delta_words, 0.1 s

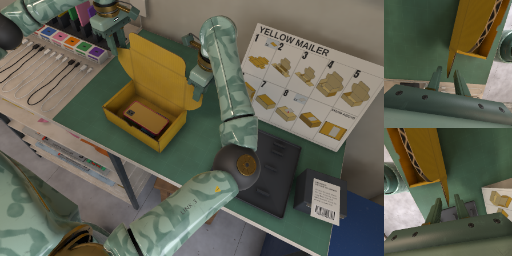R 63 559 479, -10 99 4, 54 2 84, 30. L -198 559 651, 7 99 -8, -55 -3 -83, 29. Base. Camera 747, 6 84 54, 100 -7 0

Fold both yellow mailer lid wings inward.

R left 2 down 6 away 1 tipaway 0 L down 6 near 1 tipaway 0 B500500500
